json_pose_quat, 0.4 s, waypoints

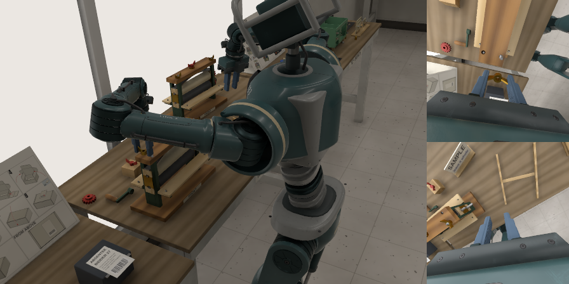R 394 -320 306, 17 0 -99, -36 -93 -6, 28. L 453 138 268, 0 0 -100, -100 -1 0, 39. Base. Camera -362 1021 986, 46 -73 -51, -86 -51 -5
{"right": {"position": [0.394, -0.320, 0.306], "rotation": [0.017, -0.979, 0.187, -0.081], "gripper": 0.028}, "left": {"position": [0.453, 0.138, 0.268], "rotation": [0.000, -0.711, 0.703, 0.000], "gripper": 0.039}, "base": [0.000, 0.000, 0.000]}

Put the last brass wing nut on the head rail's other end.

{"left": {"position": [0.454, 0.103, 0.260], "rotation": [-0.001, -0.710, 0.704, -0.004], "gripper": 0.029}}
